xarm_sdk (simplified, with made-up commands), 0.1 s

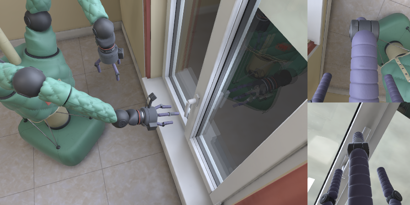R 804 112 758, 68 67 -30, -54 17 -83, 70. L 474 142 834, 0 0 -100, 0 -100 0, 102. Camera 967 -392 1644, -25 49 -83, 88 47 1
right.set_servo_cartesian([804.4, 112.4, 758.1, -110.1, 28.2, -55.1])
right.set_gripper_position(582)
left.set_servo_cartesian([473.8, 142.1, 834.2, 180.0, 0.1, 0.0])
left.set_gripper_position(850)

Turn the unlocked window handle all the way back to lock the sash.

right.set_servo_cartesian([798.8, 109.7, 758.1, -110.5, 28.2, -54.8])
left.set_servo_cartesian([474.0, 142.8, 834.0, 179.9, 0.1, 0.0])
